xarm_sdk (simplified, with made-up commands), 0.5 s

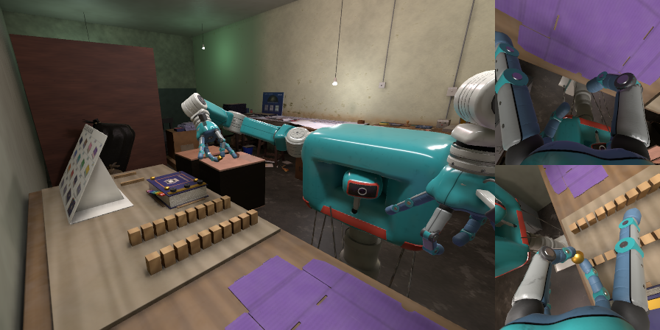R 410 -317 205, 0 69 -73, 29 -69 -66, 13, tips 0 -13 122, 81 0 120, 0 13 122, -75 0 122. L 395 276 182, 0 -4 -100, 95 -30 1, 36, tips 0 25 111, 95 0 110, 0 -25 111, -96 0 109. Base. Camera 810 320 410, -60 -74 -30, -77 63 -1
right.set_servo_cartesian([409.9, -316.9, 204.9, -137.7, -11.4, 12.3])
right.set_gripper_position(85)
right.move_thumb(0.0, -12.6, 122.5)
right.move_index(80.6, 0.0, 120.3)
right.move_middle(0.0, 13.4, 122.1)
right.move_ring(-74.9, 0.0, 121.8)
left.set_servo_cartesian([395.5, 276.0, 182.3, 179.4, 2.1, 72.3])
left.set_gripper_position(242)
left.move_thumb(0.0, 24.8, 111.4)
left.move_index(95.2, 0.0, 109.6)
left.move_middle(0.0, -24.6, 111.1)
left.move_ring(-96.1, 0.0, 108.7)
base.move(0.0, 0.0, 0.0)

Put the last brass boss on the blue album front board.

right.set_servo_cartesian([428.5, -423.1, 179.9, -152.8, -7.5, 14.7])
right.set_gripper_position(3)
right.move_thumb(0.0, -4.3, 118.3)
right.move_index(84.4, 0.0, 117.5)
right.move_middle(0.0, 1.5, 115.6)
right.move_ring(-75.0, 0.0, 121.8)
left.set_servo_cartesian([396.5, 281.2, 180.0, 179.9, -0.1, 72.3])
left.move_thumb(0.0, 24.7, 111.4)
left.move_index(96.5, 0.0, 108.2)
left.move_middle(0.0, -24.7, 111.0)
left.move_ring(-96.1, 0.0, 108.8)
